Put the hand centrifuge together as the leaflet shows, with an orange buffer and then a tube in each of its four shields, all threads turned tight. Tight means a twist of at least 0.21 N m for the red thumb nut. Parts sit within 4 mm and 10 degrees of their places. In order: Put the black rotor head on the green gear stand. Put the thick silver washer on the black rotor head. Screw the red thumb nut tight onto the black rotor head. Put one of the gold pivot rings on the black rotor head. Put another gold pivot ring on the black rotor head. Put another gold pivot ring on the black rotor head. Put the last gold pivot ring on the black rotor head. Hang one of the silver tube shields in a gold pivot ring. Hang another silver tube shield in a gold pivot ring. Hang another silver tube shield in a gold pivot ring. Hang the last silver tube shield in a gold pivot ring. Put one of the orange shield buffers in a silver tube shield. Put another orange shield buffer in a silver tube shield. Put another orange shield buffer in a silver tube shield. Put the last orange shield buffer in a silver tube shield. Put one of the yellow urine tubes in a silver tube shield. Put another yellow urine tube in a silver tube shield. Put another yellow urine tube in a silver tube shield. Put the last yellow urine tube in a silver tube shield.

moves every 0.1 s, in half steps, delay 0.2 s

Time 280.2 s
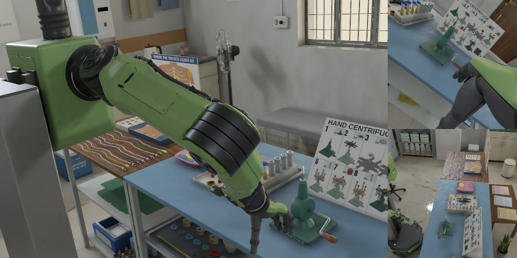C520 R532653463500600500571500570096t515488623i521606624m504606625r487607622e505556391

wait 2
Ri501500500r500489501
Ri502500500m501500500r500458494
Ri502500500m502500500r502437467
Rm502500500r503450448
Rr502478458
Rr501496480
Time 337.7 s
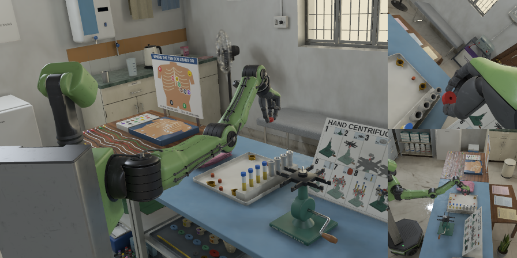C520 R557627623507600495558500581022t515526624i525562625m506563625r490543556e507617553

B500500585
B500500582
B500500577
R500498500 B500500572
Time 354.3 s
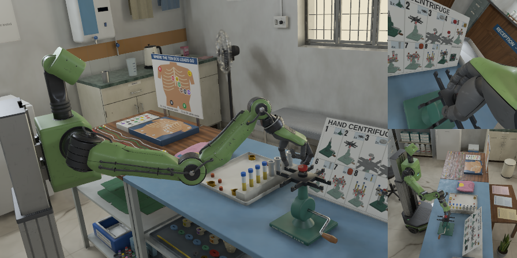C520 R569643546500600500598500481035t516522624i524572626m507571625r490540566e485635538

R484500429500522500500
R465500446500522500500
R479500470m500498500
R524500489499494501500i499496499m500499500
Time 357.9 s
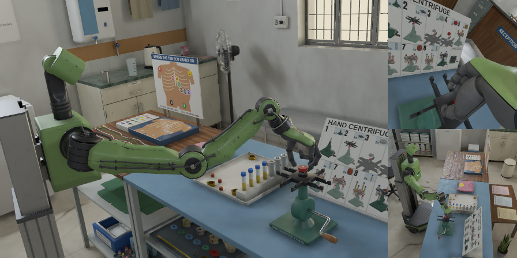C520 R570643546500600500598500482035t517523624i524572625m506573625r490540566e485635538

R500500435501518501500
R478500432500522500500t499500500m499497500
R462500452500520500500
R486498477499508501500i499496500m500499500
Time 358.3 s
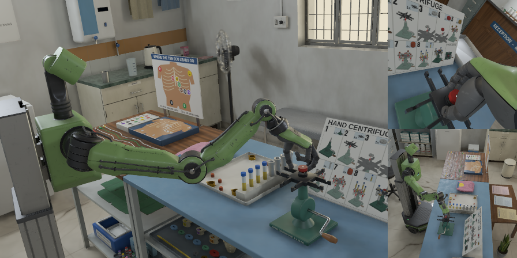C520 R570643537500600500596500473038t516521624i524574625m506574626r490540566e485635532

R535498491499492501500
R571500497500480500500
R557502506500480500500
R514500518
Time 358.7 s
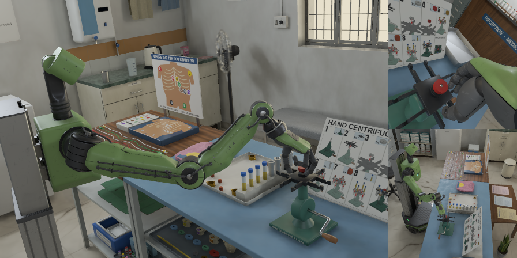C520 R572643532500600500596500472036t515521624i524572626m506572625r490540566e486630532

R490498534
R494500546501494499500
R513500545500488500500t505500501
R531500534500482500500
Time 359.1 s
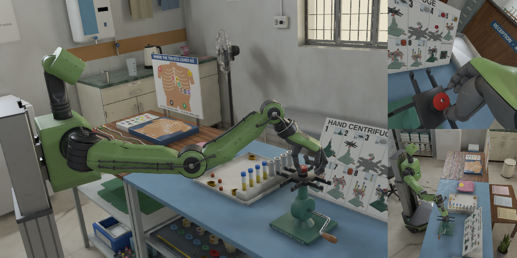C520 R575643536500600500598500479037t511520624i524572626m506572625r490540566e486628535

R518500527t507506500
R480500525499500499500t504510499
R445502528499510499500
R437500524501512499500t498501500
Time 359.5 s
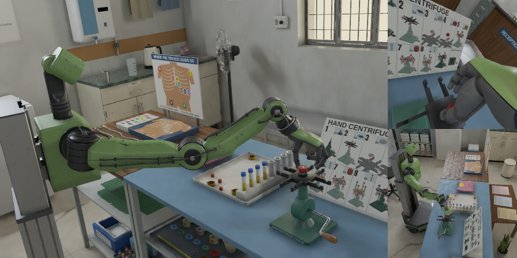C520 R578643542499600500599501487040t516517625i524572626m506572625r490540566e487623538

R460498515
R485500505t498498500
Rt499499500
hold
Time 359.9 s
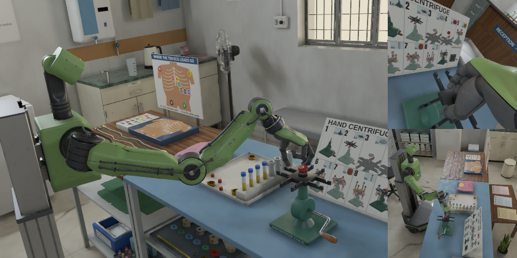C520 R568643546501600500598499481035t516522625i524572626m506572625r490540566e485636538

R503498497
R513498482500502500500
R518500462500506500500
R507500442500514500500
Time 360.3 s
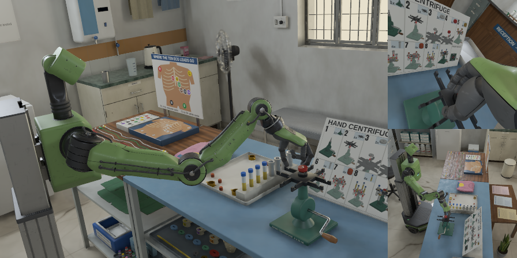C520 R569643546500600500598500481036t515521624i524572626m506572625r490540566e485635538

R488500430500520500500
R467500441500522500500
R471500463500516500500
R513500485499500501500
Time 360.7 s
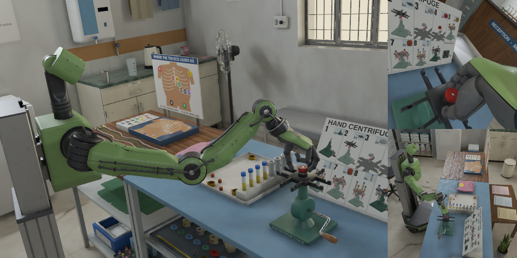C520 R569643536500600500596500472038t515521624i524576626m506573626r490540566e485636532

R558500496499484501500
R568500500500478500500
R532500513
R496498526
